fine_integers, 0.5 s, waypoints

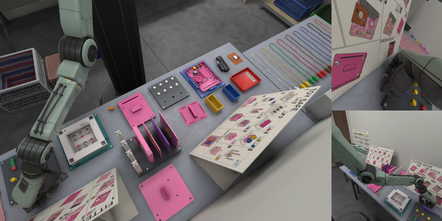R 690 -318 4, 0 0 -100, 66 -75 0, 7, tips 23 38 129, 24 75 131, 8 52 90, -13 48 80. Base. Camera 803 97 770, -44 10 -89, 19 98 1
69022,-31797,364,29392,11071,-55,676,2251,3768,12863,2386,7486,13058,802,5222,8954,-1319,4811,8004,0,0,0

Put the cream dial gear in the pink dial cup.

68982,-31799,374,29393,11061,-41,0,2254,4295,12860,2509,6740,13070,795,5229,8904,-1321,4805,7924,0,-1,0
